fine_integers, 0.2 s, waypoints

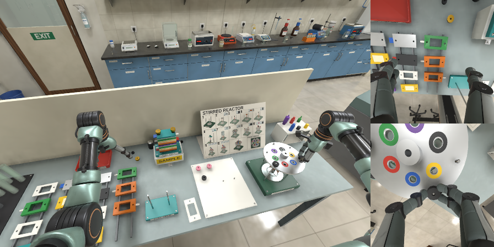R 429 -652 191, 0 0 -100, 65 -76 0, 17, tips 0 -17 145, 12 17 146, -12 18 146. L 603 217 203, 0 0 -100, 0 -100 0, 126, tips 0 75 145, 12 -74 147, -12 -74 147. Base. Head -12 42. Camera 136 -20 795, 72 -16 -67, -21 -98 0
42858,-65242,19069,-29397,-10958,-5,1681,0,-1653,14524,1152,1673,14608,-1152,1804,14610,60294,21749,20265,31407,-1,53,12610,0,7514,14545,1151,-7408,14653,-1152,-7408,14653,0,0,0,-2164,7371

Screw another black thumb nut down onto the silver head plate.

42929,-65247,19008,-31291,-2993,62,193,0,-512,14077,1151,902,14375,-1152,853,14309,60291,21746,20269,31397,-3,53,12610,0,7516,14543,1152,-7410,14652,-1152,-7410,14652,0,-23,2,-2164,7371
